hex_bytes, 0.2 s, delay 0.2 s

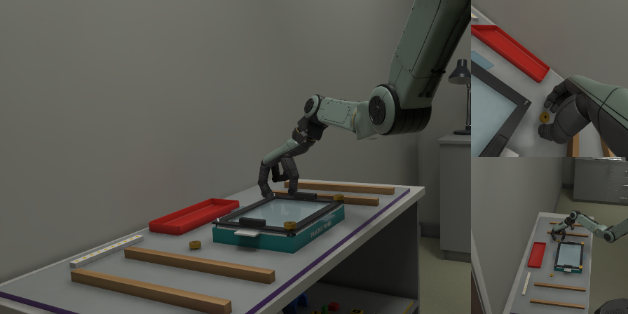R 102 325 1419, 0 100 0, -84 0 54, 38, tips 20 25 149, 31 83 150, 8 83 150, -13 49 78. Base. Camera 370, -1 15 99, 100 6 0

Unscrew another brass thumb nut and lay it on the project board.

94B7B4705800800800B4A8008117FE80080080080080080080080480C800800800
